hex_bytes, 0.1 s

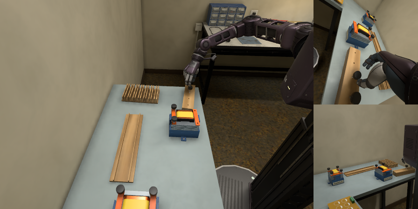R 194 550 819, -1 100 0, -62 0 -79, 38, tips 13 14 104, 20 65 105, 5 65 105, -8 34 56, -18 33 50. Base. Camera 662, 0 66 75, 100 -1 0

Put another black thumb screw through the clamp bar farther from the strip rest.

806800838800800800865800800800800800800800800800800800800800800800800800800
